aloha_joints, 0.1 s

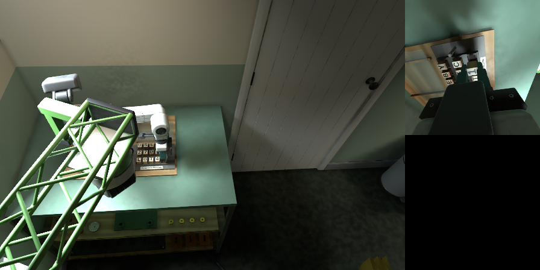R joints -61 75 102 119 -71 -87 7, 672 -5 93, 0 0 -100, -92 -39 0, 23. Torso joints 499. Base. Camera -30 -364 1266, 59 14 -79, 31 -95 6
[-1.066, 1.313, 1.787, 2.084, -1.239, -1.512, 0.115, 0.24, 0.499, 0.000, 0.000, 0.000]

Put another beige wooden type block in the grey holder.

[-1.060, 1.308, 1.796, 2.072, -1.234, -1.511, 0.127, 0.00, 0.499, 0.000, 0.000, 0.000]
